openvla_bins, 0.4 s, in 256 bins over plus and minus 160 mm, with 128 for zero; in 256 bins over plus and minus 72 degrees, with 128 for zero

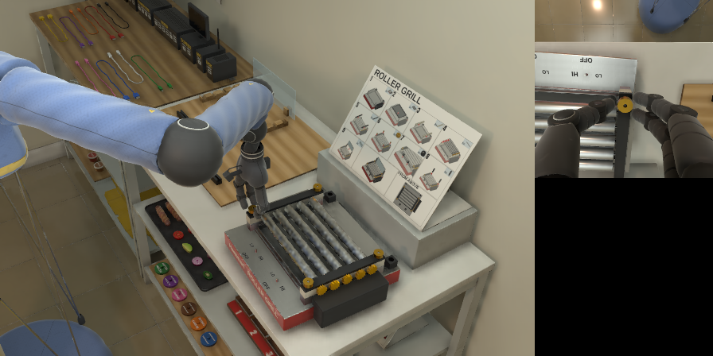R -39 79 1712, 0 77 64, -47 -56 68, 28, tips 0 -26 177, 15 24 178, -15 24 178. Base. Camera 2160, 0 -78 -63

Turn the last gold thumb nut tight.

129 127 129 128 72 82 48 128 128 128 128 128 128 128 128 128 128 128 128
